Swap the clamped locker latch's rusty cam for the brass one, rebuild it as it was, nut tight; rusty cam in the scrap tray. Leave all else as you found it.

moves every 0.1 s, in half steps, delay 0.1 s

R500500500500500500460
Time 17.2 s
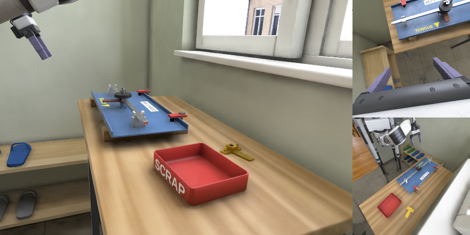C517 R393519471544589513535496406110e437468408

R515500494500506503460
R535500484498514506460
R564498473499528512500
R585496462498538516460
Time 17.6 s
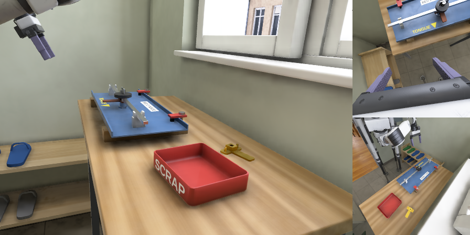C517 R399519469541591508527497404094e440470402

R600494456498544519460e526534411
R604492454498544519473e517528409
R604490457500546520500e499498403
R604488457503546520500
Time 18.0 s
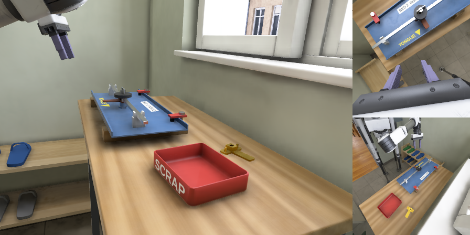C517 R416517461531595498500498400052e443475388

R603488458505548519500
R605492459507546518500
R605494459507546518500
R605496459509546517500
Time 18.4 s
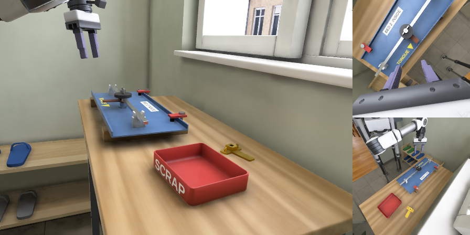C517 R437515453516599494468499405052e442476372

R601506461511546516500e486500449
R598518465512546514500e487500455
R576530473509538512500
R545540484507526508500
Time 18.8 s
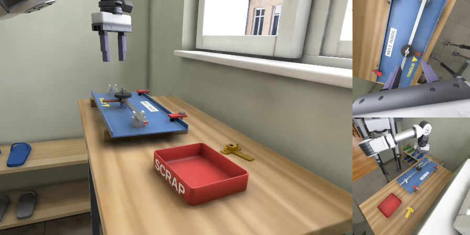C517 R459518445502600498438500422052e440479360

R518542496505514504500
R503532500
R500518500
R500508500
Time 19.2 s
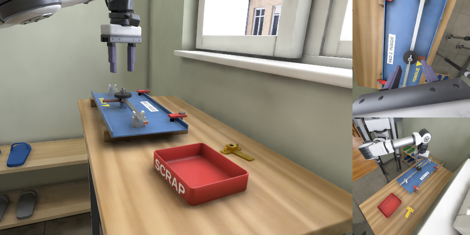C517 R461524444500600500433500426052e441482358

hold
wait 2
R500518503
R500536507
R501552508
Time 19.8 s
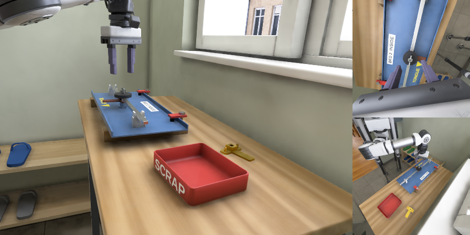C517 R461526444500600500433500426052e441483358

R501554508
R501548506
R500538503
R500526500
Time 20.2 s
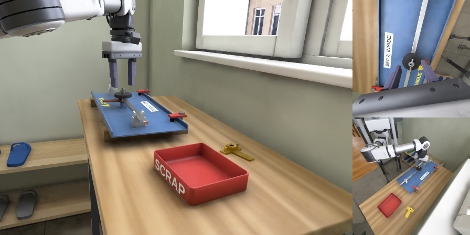C517 R461536446500600500433500425052e443487358

R498518499
R500508500
hold
hold
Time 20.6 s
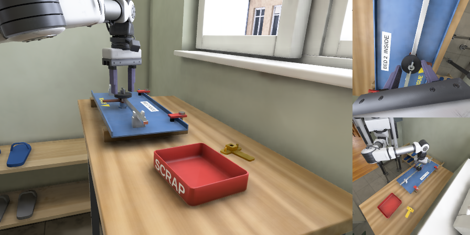C517 R461540446500600500433500425052e443489358

hold
R500500500500500500460
R500500500500500500460
R500500500500500500460
hold
R500500500500500500460
R500500500500500500467
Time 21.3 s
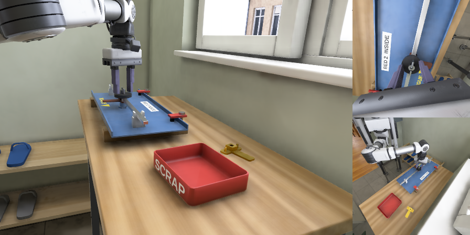C517 R461540446500600500433500425033e443489358

hold
hold
hold
hold
R500500500500470500500
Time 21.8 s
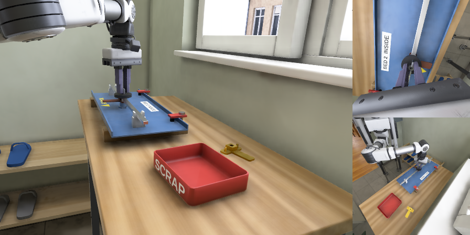C517 R461540446500600500433500425014e443489358

R500500500500440500500e504518501
R500500500498422499500
R500500500498422499500
R500500500500422500500
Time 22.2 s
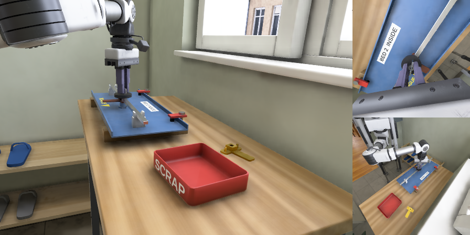C517 R461540446500600500467500406014e444492358

R500500500500428500500
R500500500500452500500
hold
hold
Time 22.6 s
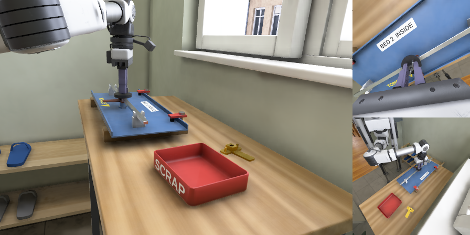C517 R461540446500600500507500400014e444494359

hold
R500500500500500500538
hold
hold
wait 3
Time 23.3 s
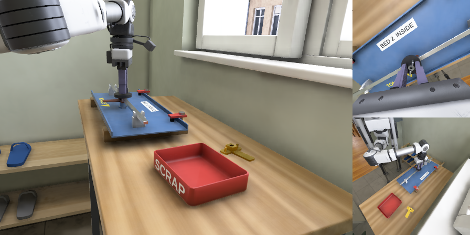C517 R461540446500600500507500400029e444494359

hold
hold
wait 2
R497500510
R500498520
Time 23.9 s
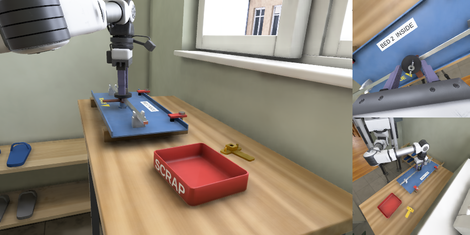C517 R461540446500600500507500400052e444494359

R516498525
R533500526
R533500533
R517500541
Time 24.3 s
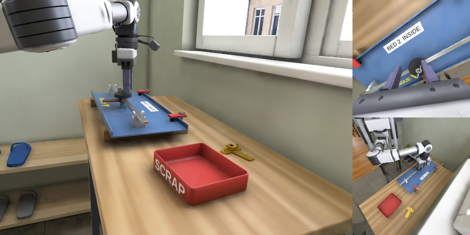C517 R465540451500600500507500400052e445493363

R491498541e509504537
R470498535
R453500519
R446500501
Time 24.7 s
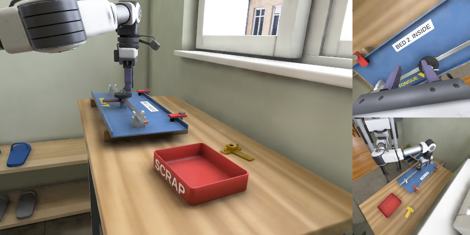C517 R461540458500600500508500400053e447494371

R452500481
R466500466500500500500
R489500459
R511500460
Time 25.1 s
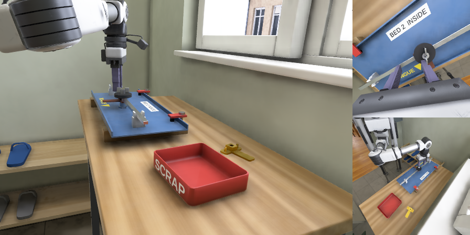C517 R454540454500600500508500400052e446493366

R534500468
R549500482
R554500502
R548500519
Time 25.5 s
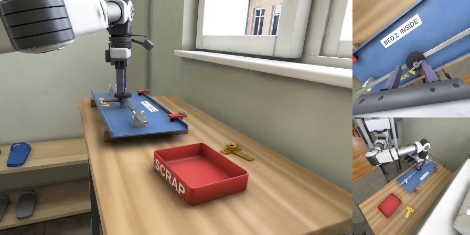C517 R461540449500600500508500400052e445494361

R529500535
R507498543
R484498541
R466498532
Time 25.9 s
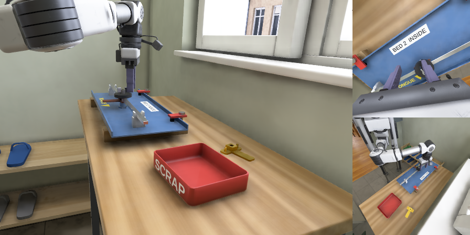C517 R465539456500600500507500400053e447493369

R449500514
R445500496e498506486
R456500476
R472500464
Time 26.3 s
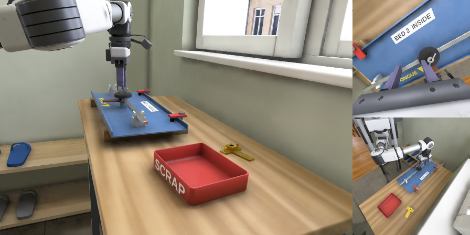C517 R456539457501600500508500400052e447493369

R497500458
R518500461
R539500472
R553500488
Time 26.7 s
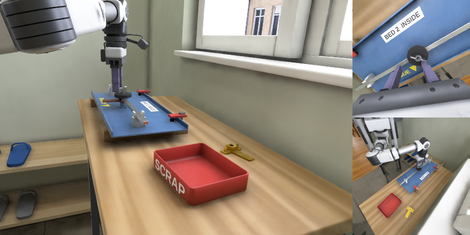C517 R457539450500600501508500400052e445494361

R553500510500498500500
R545500527
R521500539
R501498541
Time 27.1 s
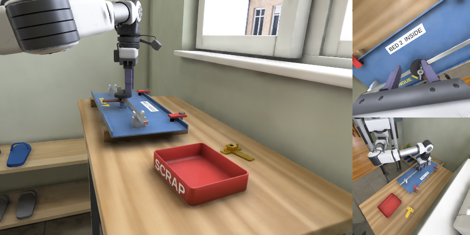C517 R466539452500600500508500400053e446494364

R476498537
R459500527
R448500508
R447500490
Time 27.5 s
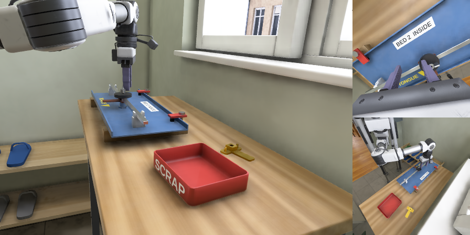C517 R459539458500600500509500400052e447493370

R459498471
R479500461
R506500456
R525500464e494508472
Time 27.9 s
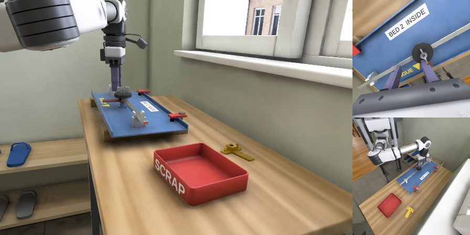C517 R454539453500600501509501400052e446493365

R543500477e499510489
R552500495e504508508
R552500515
R540500531
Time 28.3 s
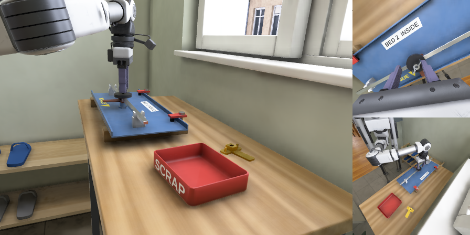C517 R462539450500600501508501400052e445494362

R517500541
R493498542
R469498534
R453500522
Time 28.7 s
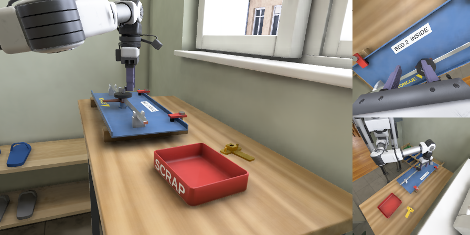C517 R465539457500600500508500400053e447494369

R446500501
R449500484
R467500467
R489500459
